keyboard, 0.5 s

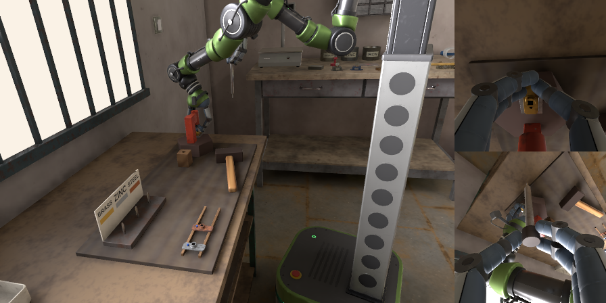R 7 175 1218, -31 92 -25, 59 -2 -80, 13, tips 0 -16 145, 12 14 147, -12 13 146. L -134 425 1163, -2 99 -10, 93 -2 -36, 0, tips 0 10 145, 12 1 144, -12 -11 147. Base. Camera 1300, -2 42 91, 100 6 0

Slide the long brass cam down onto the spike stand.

R> x13 L> d8 r13 w24 i7 j8
